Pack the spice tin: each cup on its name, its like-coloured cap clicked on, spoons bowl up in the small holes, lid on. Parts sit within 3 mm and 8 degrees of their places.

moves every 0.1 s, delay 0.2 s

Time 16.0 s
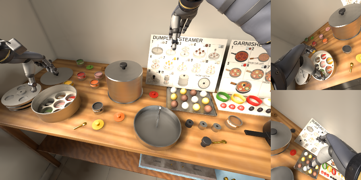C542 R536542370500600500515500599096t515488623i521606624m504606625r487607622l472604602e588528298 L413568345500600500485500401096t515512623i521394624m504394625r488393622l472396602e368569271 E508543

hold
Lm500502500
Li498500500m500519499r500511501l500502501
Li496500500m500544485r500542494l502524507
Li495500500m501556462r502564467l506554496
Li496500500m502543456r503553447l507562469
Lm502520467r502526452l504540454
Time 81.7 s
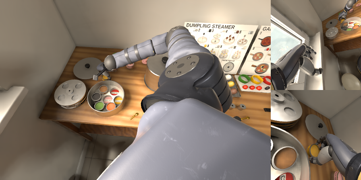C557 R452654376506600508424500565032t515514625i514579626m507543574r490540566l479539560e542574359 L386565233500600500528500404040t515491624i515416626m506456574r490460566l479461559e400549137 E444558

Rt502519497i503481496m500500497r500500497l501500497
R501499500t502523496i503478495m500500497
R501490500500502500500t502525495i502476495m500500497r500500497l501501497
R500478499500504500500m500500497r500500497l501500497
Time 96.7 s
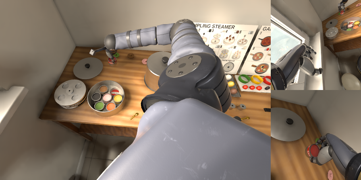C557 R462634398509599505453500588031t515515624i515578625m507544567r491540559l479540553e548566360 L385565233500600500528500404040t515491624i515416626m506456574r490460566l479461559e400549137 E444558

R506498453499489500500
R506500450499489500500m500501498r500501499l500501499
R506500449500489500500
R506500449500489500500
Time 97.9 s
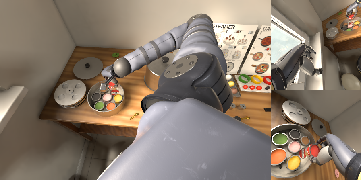C557 R467638349506599508419500559031t515515624i515578625m507545563r490542556l478541551e556564358 L386565233500600500528500404040t515491624i515416626m506456574r490460566l479461559e400549137 E444558

R500510500
hold
hold
hold
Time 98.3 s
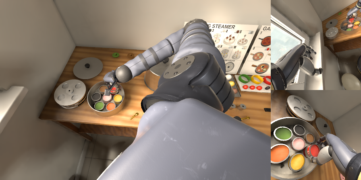C557 R467645349506599508418500557031t515515624i515578625m507545563r490542556l478541551e555567357 L386565232500600500528500404040t515491624i515416626m506456574r490460566l479461559e400549137 E444558

R500503500
R500507499
R500510499
R500511500
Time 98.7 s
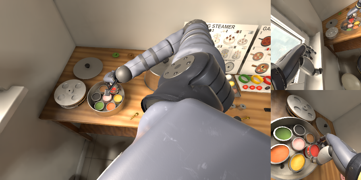C557 R467647349506599508418500557031t515515624i515578625m507545563r490542556l478541551e555568357 L386565232500600500528500404040t515491624i515416626m506456574r490460566l479461559e400549137 E444558

R501512500
R501512500
R500507500
R500502500500499500500
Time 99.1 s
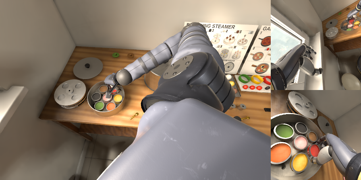C557 R467652349506599508418500557031t515515624i515578625m507545563r490542556l478541551e554570357 L386565232500600500528500404040t515491624i515416626m506456574r490460566l479461559e400549137 E444558

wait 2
Rt502518497i502482497r500501500
R500499500t501506499i501494499
R500497500t500499500i500501500r500499500
R500494500500501500500t500498500i500502500r500499500
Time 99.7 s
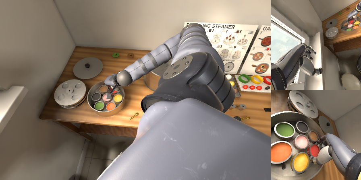C557 R467653349506599508418500557031t515515624i515578625m507545563r490542556l478541551e554570357 L386565232500600500528500404040t515491624i515416626m506456574r490460566l479461559e400549137 E444558

R500483501500503500500t500497500i500503500
R499472505499505500500t500505500i500496500m499498512r500498510l501498508
R499467517499508501500t501514499i501487499m500498509r500499508l501498507
R498470530499510501500t501523496i502479496m500499505r500500504l500499503
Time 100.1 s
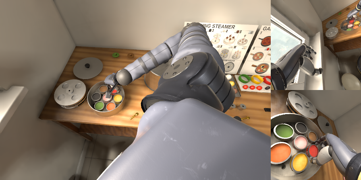C557 R467649349506599508419500558035t515513624i515580625m507545563r490542556l478541551e555569357 L386565232500600500528500404040t515491624i515416626m506456574r490460566l479461559e400549137 E444558

R497482542499512501500t500504500i500496500m500501504r500500503l500500503
R497494550499513501500t499497501i499503501
R497501553499513501500t500501501i500498501m500500502r500500502l500500502
R496503553499513501500t499499501i499500501m500500501r500500501l500500501
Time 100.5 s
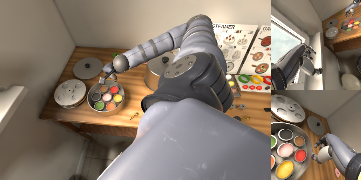C557 R466637364505600505430500571012t516528623i516567624m506543572r490540564l479539558e557563358 L386565233500600500528500404040t515491624i515416626m506456574r490460566l479461559e400549137 E444558

R496505552499513501500t500507499i500493499m500500499r500500499l500500499e489504503
R497505552500513502500t499497500i499503500m500500501r500500501l500500501e486503504
R497504553500513502500t500498500
R497504552500513502500l500500501
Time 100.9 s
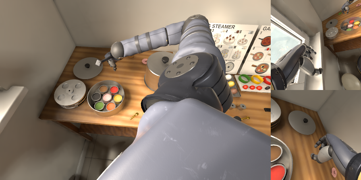C557 R465639387505600502445501583012t515527624i515566625m506543573r490540565l479539559e552564359 L386565232500600500528500404040t515491624i515416626m506456574r490460566l479461559e400549137 E444558

R497504552500513501500i500501501
R497505552500513501500
R496505552500513502500
R496505551500513502500
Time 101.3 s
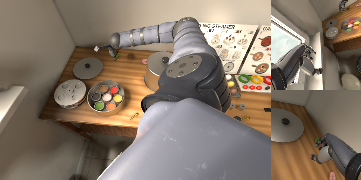C557 R464641409503600501462501592017t515525624i515569625m506543574r490540566l479539560e543568361 L386565232500600500528500404040t515491624i515416626m506456574r490460566l479461559e400549137 E444558

R497506545500512501500
R498507537501509501500
R499510523501505501500
R500512509501503500500
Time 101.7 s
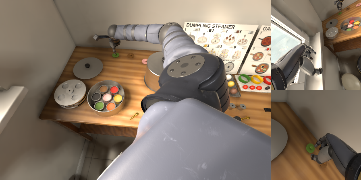C557 R462644430501600499479501598017t515525624i515569626m506543574r490540566l479539560e530573361 L386565232500600500528500404040t515491624i515416626m506456574r490460566l479461559e400549137 E444558

R500508502
hold
hold
hold
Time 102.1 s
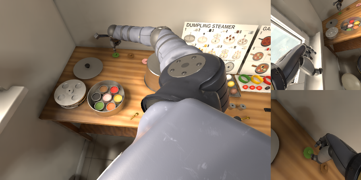C557 R462647434500600500483500599017t515525624i515569626m506543574r490540566l479539560e526575360 L386565232500600500528500404040t515491624i515416626m506456574r490460566l479461559e400549137 E444558

R500506499
R499513499
R499518499
R500518500
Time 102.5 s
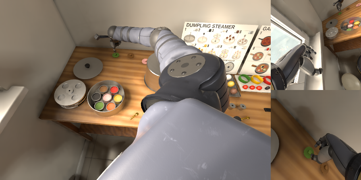C557 R462650434500600500483500599017t515525624i515569626m506543574r490540566l479539560e525576360 L385565233500600500528500404040t515491624i515416626m506456574r490460566l479461559e400549137 E444558

R500516500
R500512500t500504500i500495499
R500507500t500505500i500494500
R500503500i500494500
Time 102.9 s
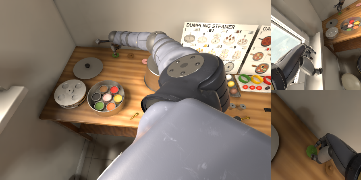C557 R462657434500600500483500599016t515525624i515568626m506543574r490540566l479539560e522579358 L386565232500600500528500404040t515491624i515416626m506456574r490460566l479461559e400549137 E444558

Rt500504500i500496500
Rt500504500i500494500
R500500500i501494500
Rt500504500i501494500
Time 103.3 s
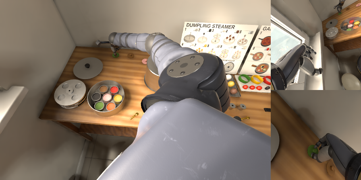C557 R462658434500600500483500599007t515531624i515562626m506543574r490540566l479539560e521580358 L386565233500600500528500404040t515491624i515416626m506456574r490460566l479461559e400549137 E444558

R500498500t500503499i501496498m500500499r500500499l500500499
R500489499t501509497i501491496m500500497r500500497l500500498
R500477497500499500500t501515495i502486494l501500497e514486507
R500464488500498500500t501516495m500500497r500500497
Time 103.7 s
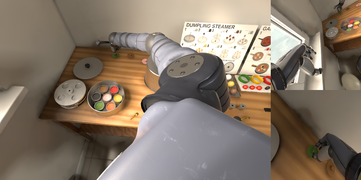C557 R462656434500600500483500599005t515531624i516559625m506543574r490540565l478539559e522579358 L386565232500600500528500404040t515491624i515416626m506456574r490460566l479461559e400549137 E444558

R498458476500497500500i502486495m500500497r500500497l501501497
R496463463500496500500t502516495i503485495m500500497
R495472453499496500500m500500497r500500497l500500498
R494482447499496500500m500500497r500500497l500500498
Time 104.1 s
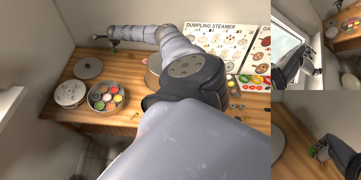C557 R461640424500600501479499598004t515532624i516559625m507544570r491540562l479540556e534571361 L385565233500600500528500404040t515491624i515416626m506456574r490460566l479461559e399549137 E444558

R494490444500496500500t502516495i502484494m500500497l500500498
R494496443499496499500m500500497r500501497l500501498
R494499443499496499500e506498499
R494500443499497500500m500500497r499501498l500501498e502501499
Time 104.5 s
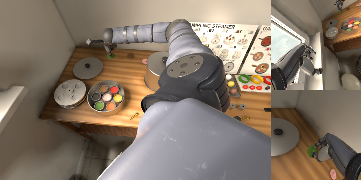C557 R458635401500600501474499596004t515532624i517559625m507544566r491540559l479540553e543568361 L386565233500600500528500404040t515491624i515416626m506456574r490460566l479461559e400549137 E444558

R493501443499497500500e499504499
R493501442499496500500e495507499
R493500443500496500500t503516495m500501499r500501499e492509499
R494500444500496500500e488512498
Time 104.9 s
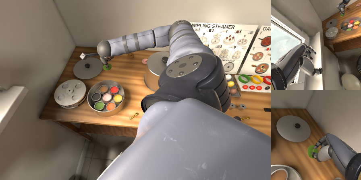C557 R455635376500600500469500595004t515532624i516559625m507544563r490541557l478541552e542570360 L386565232500600500528500404040t515491624i515416626m506456574r490460566l479461559e400549137 E444558

R494501443499496499500e484514498
R494501443499496499500
R494502444500497500500
R493503444500497500500
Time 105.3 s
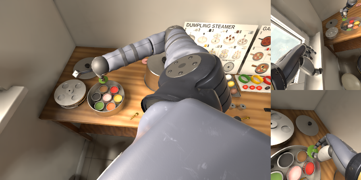C557 R452635352500600500463500593004t516532624i516559625m507545563r490542556l478541551e536576359 L386565232500600500528500404040t515491624i515416626m506456574r490460566l479461559e400549137 E444558

R494505445499496499500
R495509451499496499500e472522488
R496514461500497500500e477519488
R497517477
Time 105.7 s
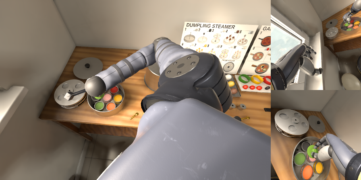C557 R450636331500600500459500591004t516532624i516559625m507545563r490542556l478541551e527584356 L386565233500600500528500404040t515491624i515416626m506456574r490460566l479461559e400549137 E444558

R499518492
R500512499
hold
hold
